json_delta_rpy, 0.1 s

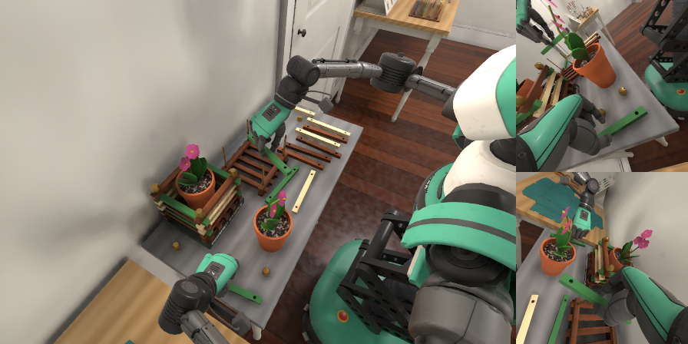R 513 112 981, 0 1 -100, 29 96 1, 3, tips 15 33 124, 16 59 125, 6 45 62, -10 43 55, -22 42 51. L 410 414 841, -1 0 -100, -25 97 1, 11, tips 15 -29 124, 15 -65 125, 6 -43 74, -10 -40 66, -21 -39 60. Base. Camera 242 513 1514, 37 -49 -79, -80 -60 0

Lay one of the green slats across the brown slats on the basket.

{"right": {"position": {"x": 12.2, "y": 4.6, "z": 2.8}, "rotation": {"roll": 0.0, "pitch": 0.2, "yaw": 4.2}, "grip": 0.00}}
